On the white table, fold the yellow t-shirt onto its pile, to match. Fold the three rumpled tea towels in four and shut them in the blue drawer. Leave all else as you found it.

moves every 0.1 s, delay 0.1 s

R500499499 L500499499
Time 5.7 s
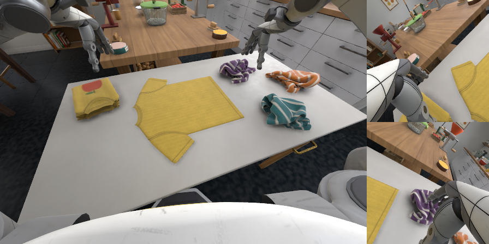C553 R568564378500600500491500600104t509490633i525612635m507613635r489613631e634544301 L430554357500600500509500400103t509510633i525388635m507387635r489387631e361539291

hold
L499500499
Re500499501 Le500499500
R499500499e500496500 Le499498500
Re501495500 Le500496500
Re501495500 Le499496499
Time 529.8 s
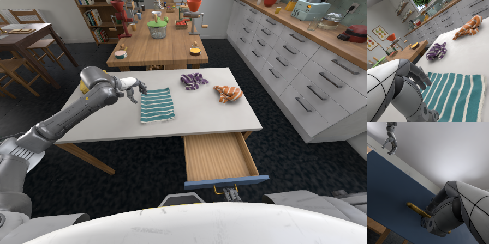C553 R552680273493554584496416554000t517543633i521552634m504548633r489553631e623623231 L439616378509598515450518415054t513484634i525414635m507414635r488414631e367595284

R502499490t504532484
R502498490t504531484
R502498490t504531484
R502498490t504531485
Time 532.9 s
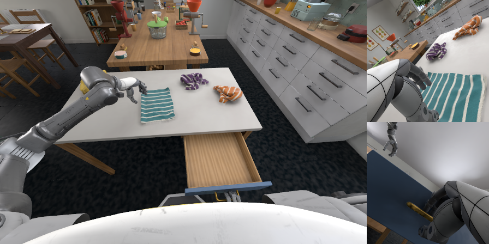C553 R552680266493554584496416554036t514523634i524576635m505575635r488574631e622623228 L439616378509598515450518415054t513484634i525414635m507414635r488414631e367595284

Rt500501500
Rt500501500
Rm501500500
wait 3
R502493488e503495488 Lt500497500i500502500m500503500r500503500
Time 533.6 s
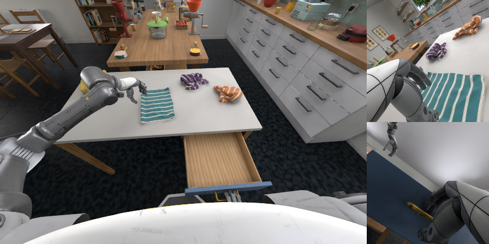C553 R552680266493554584496416554040t514523634i525578635m507579635r488579631e622623228 L439616378509598515450518415054t513484634i525414635m507414635r488414631e367595284

R504485478e507488476 Lt501495500i500505500m500505500r500505500
R504475479e511481471 Lm500505500
R503466487500500500500e516477479 Lt501495500i500504500m500505500r500505500
R504456493499500500500 Lt500498500i500501500m500501500
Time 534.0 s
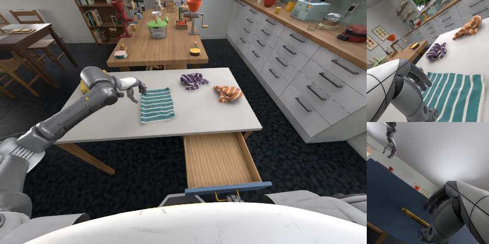C553 R553673260493554584496416554040t514523634i525578635m507579635r488579631e627616218 L439616378509598515450518415045t514480634i525418635m507419635r488418631e367595284

R507450498499499500500 Lt500493499i500504500m500502500
R507451499499499500500 Lt500499500i500502500
R506457500499500500500 Lt500495499i500502500m500502500
R504469502499500500500 L500499499500499500500t500502500m500501500
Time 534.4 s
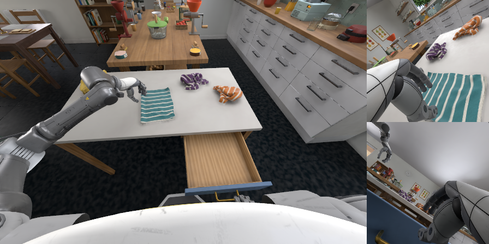C553 R555655258493557582495418557040t514523634i525578635m507579635r488579631e634607217 L439616378509598515450518415038t514475634i525422635m507421635r488421631e367595284

R502482507499499500500 L500500499500498500500m500499500
R499490518499500500500 L500501501499497500500m500499500
R498494529499500500500 L499503503499497500500
R497495540498500500500e504501524 L499504504499497500500
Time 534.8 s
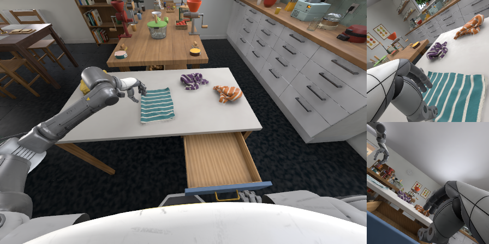C553 R556646264494560580495420559040t514523634i525578635m507579635r488579631e639601221 L439616379508599515453517413039t514477634i525422635m507421635r488421631e368596285

R496496548498500500500 L499505504499497499500
R495496553498500499500 L499506505499497499500
R495496554498500499500 L498507506499497500500
R495495551497500500500 L498506506499496500500
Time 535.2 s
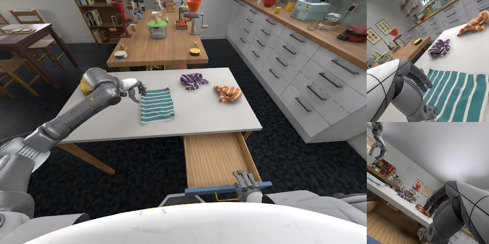C553 R554645285494562578494422562040t514523634i525578635m507579635r488579631e640602233 L438619381508599513457516411039t514477634i525422635m507421635r488421631e370597286

R496494548497500500500e501501530 L498506505499496500500
R495492544494499500500e501499531 L499506505499496500500
R492491542492498499500e501498529 L499506506499496500500
R489490541490498498500e499500529 L498506506499495500500
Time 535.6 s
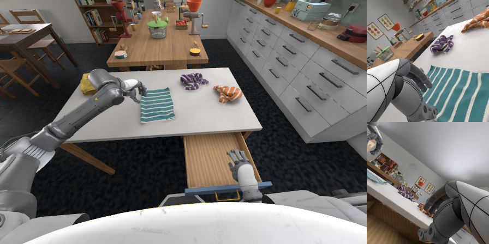C553 R552642306493568573494427568040t514523634i525578635m507579635r488579631e640602245 L438622384508599512463514408039t514477634i525422635m507421635r488421631e372599287

R487488541490498498500e495502531 L498506506499495499500
R484488540490498499500e492505534 L498507506499495499500
R482488539490498499500e489506538 L498507507499495500500
R480488539490498499500e486507542 L498507507499496500500
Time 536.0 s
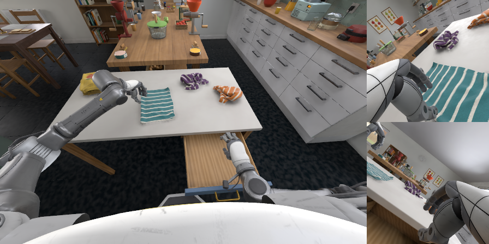C553 R546639323493579561490438578040t514523634i525578635m507579635r488579631e637604259 L437626387508599510470512406039t514477634i525422635m507421635r488421631e375601289

R479488539491499499500e483506545 L498507507499496500500
R478489538491499498500 L499507506499495500500
R476490537490498498500 L499507506499495500500
R476492536490498499500e478498547 L498507506499495500500
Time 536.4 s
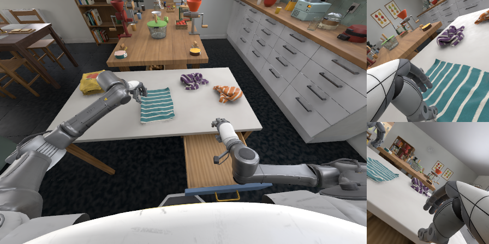C553 R537635339494587549487450586040t514523634i525578635m507579635r488579631e629606278 L436629390507599509476510403039t514477634i525422635m507421635r488421631e378602290

R477493536490498499500e478494546 L498507506499495499500
R477495535491498499500e477493542 L499506505499496499500
R476497534493498499500e477494537 L499506505499496500500
R476498533494498500500e476494533 L499505505499497500500
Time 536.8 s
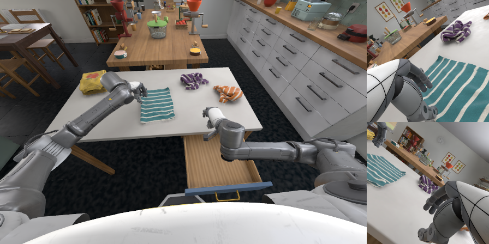C553 R529633352494593537484462591040t514523634i525578635m507579635r488579631e622604291 L436632392508599507482509402039t514477634i525422635m507421635r488421631e380603291

R476499532494498500500e475495531 L499505505499497500500
R475500532495499500500e474495530 L498505504499497500500
R473500532495498500500 L498505504499496500500
R471501531495498500500 L499505505499496500500
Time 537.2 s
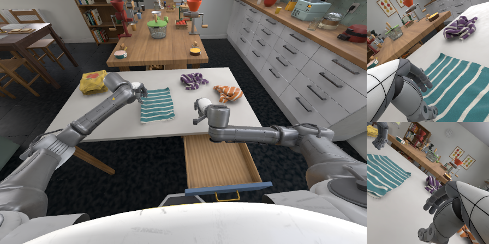C553 R517634368493596527481472594040t514523634i525578635m507579635r488579631e609601308 L435635395508600505487506401039t514477634i525422635m507421635r488421631e383605293

R471501530495498500500 L500505505499497500500
R470502530495498501500 L499504504499497500500
R469503530495498501500e466493524 L499504504500496500500
R468504529495499500500e464491524 L499504504500496500500
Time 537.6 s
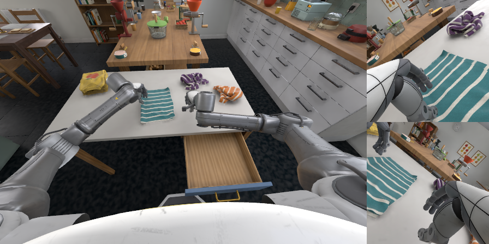C553 R504635381492598519478480595040t514523634i525578635m507579635r488579631e595599318 L435638397508600504493505400039t514477634i525422635m507421635r488421631e386605294

R467504528495499500500 L499504504499497499500
R466505527495498500500 L499504504499497499500
R465505527495498501500 L499505504499497500500
R465506526495498501500 L500504503499497500500
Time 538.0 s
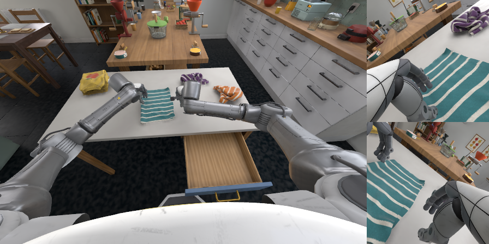C553 R489637393492599510475489596040t514523634i525578635m507579635r488579631e579595327 L434640399509600503498503400039t514477634i525422635m507421635r488421631e388606295

R464507525495498500500 L499503503499496500500
R466508523496499500500 L500503503
R469508520497499500500 L500503503500497500500
R476506515498499501500 L500502502
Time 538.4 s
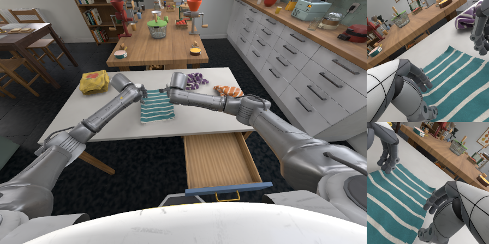C553 R475641403492600501473497596040t514523634i525578635m507579635r488579631e560592331 L434642401509600502502502400039t514477634i525422635m507421635r488421631e390607296

R484504510498499501500e474493503 L500500501499498500500
R493502505e485495502
Re494499501
hold
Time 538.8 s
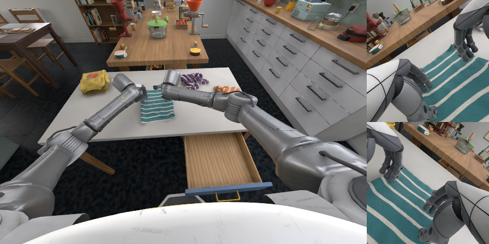C553 R468643407492600498471500596040t514523634i525578635m507579635r488579631e554590332 L434643402509600501505501400039t514477634i525422635m507421635r488421631e391607297

R501499499
hold
L501499499
R502499499 L502499500
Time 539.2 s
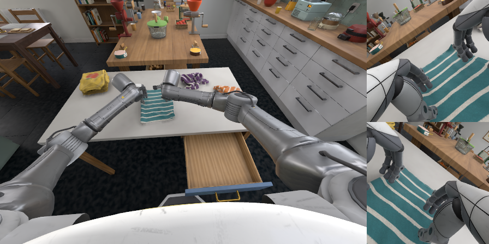C553 R468643407491600498472499596040t514523634i525578635m507579635r488579631e554590332 L434643402509600501505501400039t514477634i525422635m507421635r488421631e391606297

L503499500
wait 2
L501499499
hold
R501500498 L501500499
R501503499 L501503499
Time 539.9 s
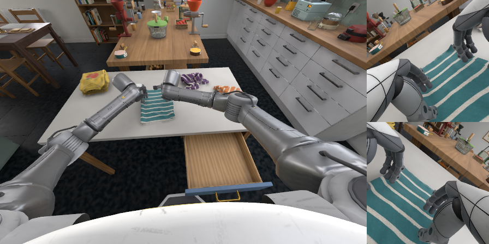C553 R468643407491600498472499596040t514523634i525578635m507579635r488579631e554590332 L434643402509600501505501400039t514477634i525422635m507421635r488421631e391607297

R500507499 L500507498
R500511499 L500510498
R500512499 L500512498
R500511499501499500500 L500512498
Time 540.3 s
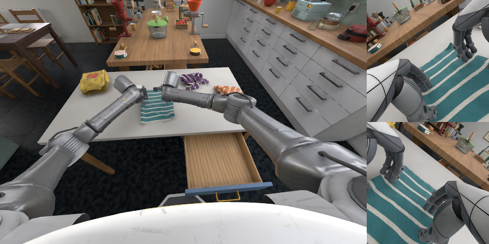C553 R468646407492600498472499596040t514523634i525578635m507579635r488579631e553592332 L434646402509600501505501400039t514477634i525422635m507421635r488421631e392608297

R500509499 L500509498
R500507499 L500506498
R500504499500500500500 L500504498501499500500
hold
